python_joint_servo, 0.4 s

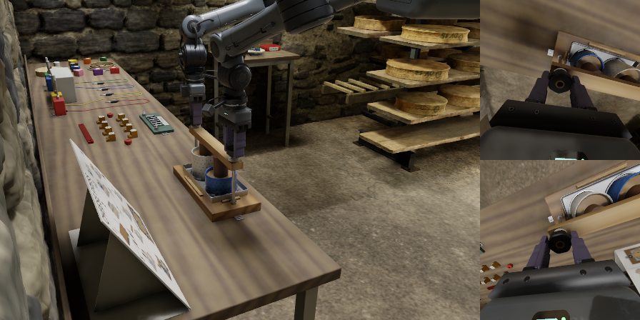R joints 64 17 -76 36 -73 -19 89, 601 -238 203, 0 0 -100, -24 97 0, 42. L joints 71 8 -104 69 -68 -11 -1, 482 33 202, 0 0 -100, 48 -88 0, 42. Torso joints 732. Base. Camera 521 1101 653, -5 -91 -41, -100 5 1
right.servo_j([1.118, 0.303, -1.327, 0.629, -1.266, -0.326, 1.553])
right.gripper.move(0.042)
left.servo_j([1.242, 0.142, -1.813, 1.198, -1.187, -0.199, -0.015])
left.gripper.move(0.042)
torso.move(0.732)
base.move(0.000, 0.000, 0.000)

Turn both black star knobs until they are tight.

right.servo_j([1.106, 0.301, -1.282, 0.620, -1.273, -0.362, 1.700])
right.gripper.move(0.038)
left.servo_j([1.284, 0.129, -1.889, 1.213, -1.144, -0.145, -0.348])
left.gripper.move(0.038)
